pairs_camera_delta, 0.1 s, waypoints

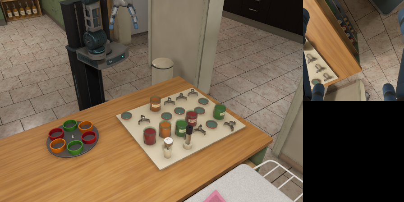R -153 -435 1396, 0 81 58, 65 -44 62, 160, tips 0 -93 158, 93 0 158, 0 93 158, -93 0 158. Base. Camera 847, 0 -81 -58

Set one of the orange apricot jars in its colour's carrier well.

position x=+1 y=+2 z=-1 rotation rx=+0.2 ry=+0.0 rz=+0.1 | base forward=+77 left=-3 turn_left=-4.1
